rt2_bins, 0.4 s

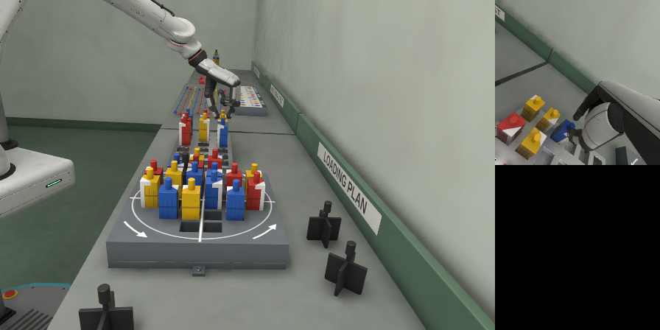R 441 599 151, 5 4 -100, 87 49 6, 10, tips 22 43 177, 22 87 179, 9 62 105, -14 57 93, -30 55 85. Camera 907 -492 443, -29 88 -37, 94 34 7

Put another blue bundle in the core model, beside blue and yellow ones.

0 128 128 118 129 127 128 254 128 133 128 129 121 128 128 128 128 128 128 128 128 128 128
